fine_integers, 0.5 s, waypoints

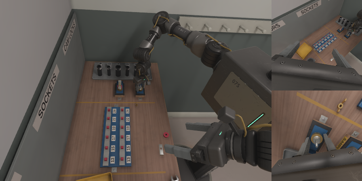R 313 -499 51, 0 0 -100, 95 31 0, 45. L 472 62 516, 47 -63 -62, -88 -40 -26, 110. Base. Camera 689 191 935, -29 -58 -76, -93 36 7
31294,-49914,5126,18508,25380,-24,4507,47190,6210,51554,21123,-15589,12072,11000,0,0,0

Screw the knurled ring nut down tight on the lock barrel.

31312,-49913,5117,18342,25503,-19,2661,47195,6219,51542,21122,-15587,12070,11000,9,0,2
